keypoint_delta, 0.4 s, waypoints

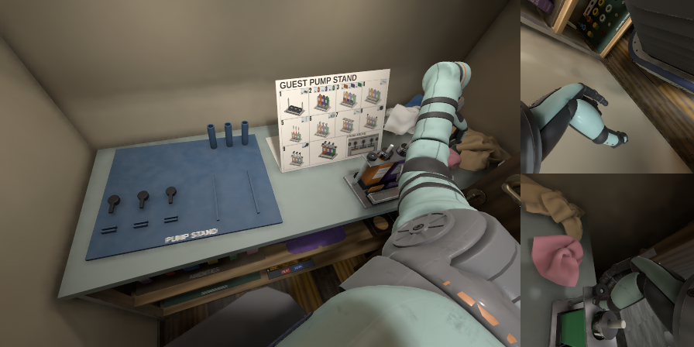R 570 409 484, 0 100 0, 90 1 -45, 24, tips 13 21 105, 21 57 105, 5 58 105. L -272 863 -265, 5 84 -53, 41 -50 -76, 39, tips 13 -4 104, 12 -75 105, 6 -36 62. Base. Head -31 46. Camera 1390, 4 78 63, 100 -5 0

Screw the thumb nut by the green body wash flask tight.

R501496500490499460507499537t500496500i500504500m500504500 L500500500502498496498502503t500500500i500500500m500500500
